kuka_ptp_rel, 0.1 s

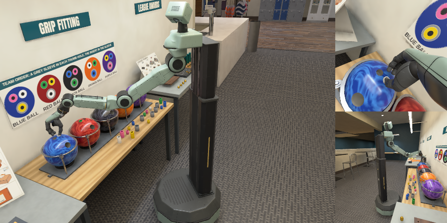R joints 5 53 51 -11 -67 19, 888 -85 241, 1 1 -100, 92 -38 1, 25, tips 20 34 148, 31 78 150, 8 78 150, -13 48 79. Torso joints 660. Base. Camera 552 1426 1100, -24 -85 -48, -96 29 -4

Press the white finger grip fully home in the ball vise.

PTP_REL {A1 0.33, A2 -2.26, A3 5.25, A4 0.41, A5 -2.81, A6 -0.91}
GRIP(37.9)
SET_thumb({thumb_x 0.2, thumb_y -3.5, thumb_z 0.0})
SET_index({index_x -0.5, index_y 2.3, index_z 0.0})
SET_middle({middle_x 0.0, middle_y 2.7, middle_z 0.0})
